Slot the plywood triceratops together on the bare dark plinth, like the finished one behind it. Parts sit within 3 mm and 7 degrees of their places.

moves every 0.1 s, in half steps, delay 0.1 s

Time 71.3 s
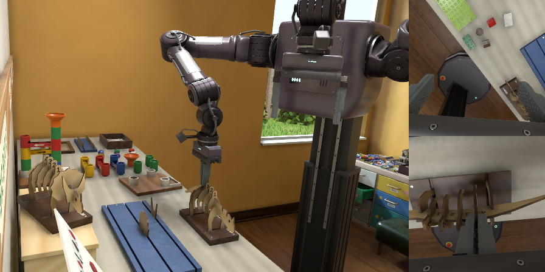C512 R506596519500600500456500590003e474491575 L552526430500600500403500525110e626433436

hold
hold
hold
hold
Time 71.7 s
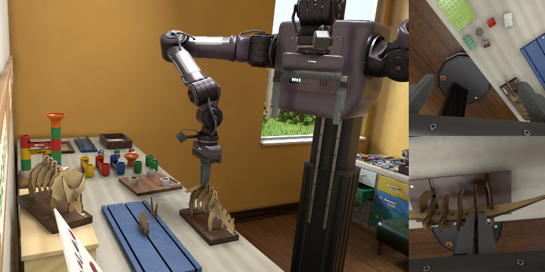C512 R506596519500600500456500590003e474491575 L552526430500600500403500525110e626433436

hold
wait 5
R502500501500500500513
hold
hold
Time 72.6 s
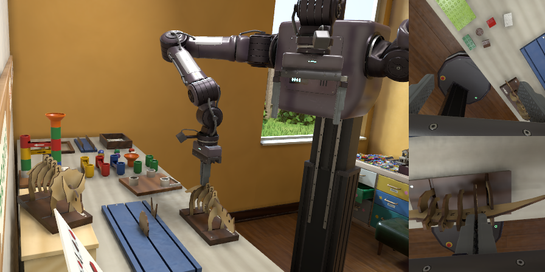C512 R506596519500600500456500590003e474491575 L552526430500600500403500525110e626433436

hold
hold
hold
R504496501
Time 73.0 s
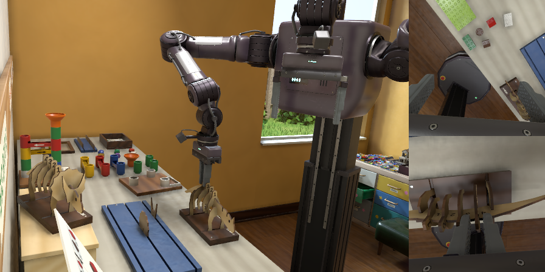C512 R506597519500600500456500590016e474491575 L552526430500600500403500525110e626433436

R504486501
R502474501
R500468500500504500500
R498466499500512500500
